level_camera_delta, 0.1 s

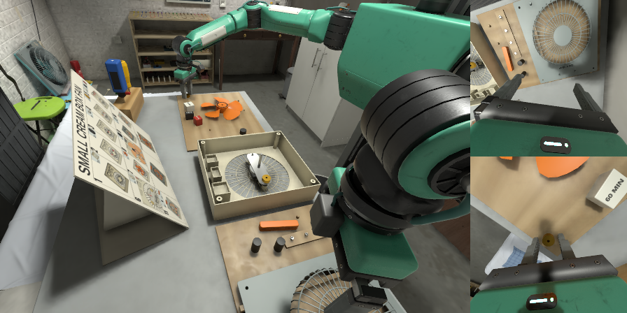R -192 478 964, 1 100 0, -37 0 -93, 40. L 147 287 124, 1 100 -1, -14 -1 -99, 110. Base. Camera 1302, 5 66 75, 100 -8 0

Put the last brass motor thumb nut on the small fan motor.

R500503500500500500500 L500500500 B500500500
